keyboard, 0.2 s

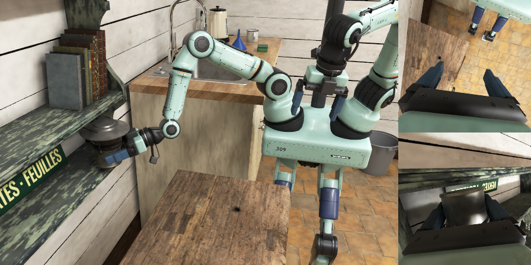R -302 565 1003, -91 26 -33, 34 0 -94, 86. L 309 352 855, -10 98 17, 99 12 -8, 94. Camera 1401, 0 44 90, 100 -1 0

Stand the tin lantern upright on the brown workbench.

R> d34 s10 q6 x10 L> a18 f21 w4 i5 q5 j2
